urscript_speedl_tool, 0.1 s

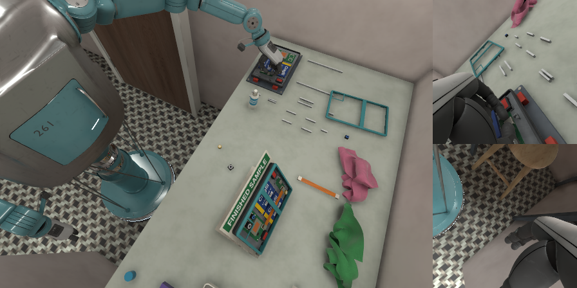R -604 831 56, -62 78 8, 72 61 -34, 96, tips 15 -12 123, 21 106 124, 4 106 125. L 212 658 651, 4 100 -2, -88 5 48, 2, tips 18 -34 106, 18 -57 108, 6 -45 63. Base. Camera 1544, -2 90 44, 100 2 0

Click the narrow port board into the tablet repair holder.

speedl(in_tool([0.000, 0.000, 0.000, 0.00, 0.00, 0.00]), a=5) # right
rq_move(0) # right
set_thumb([0.000, 0.000, 0.000]) # right
set_index([0.000, 0.000, 0.000]) # right
set_middle([0.000, 0.000, 0.000]) # right
speedl(in_tool([0.004, -0.007, 0.031, 0.00, 0.00, 0.09]), a=5) # left
rq_move(255) # left
set_thumb([0.000, 0.000, 0.000]) # left
set_index([0.000, 0.000, 0.000]) # left
set_middle([0.000, 0.000, 0.000]) # left
set_base([0.000, 0.000, 0.00])
